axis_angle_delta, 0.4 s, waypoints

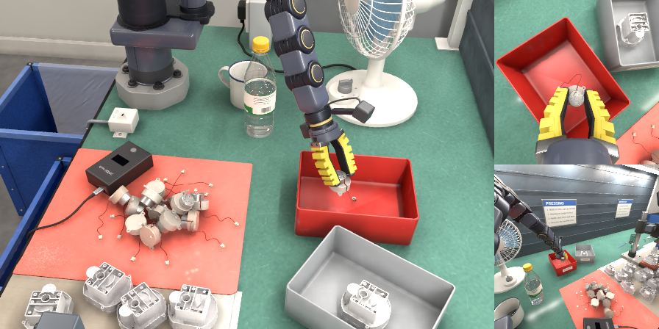R 329 418 92, 37 42 -83, 75 -66 1, 21. Camera 1007 341 724, -73 -9 -68, -12 99 0

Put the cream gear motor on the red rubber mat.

position: -0.9 -3.0 10.5; rotation: -0.04 0.09 1.00 7.9; gripper: 1.6
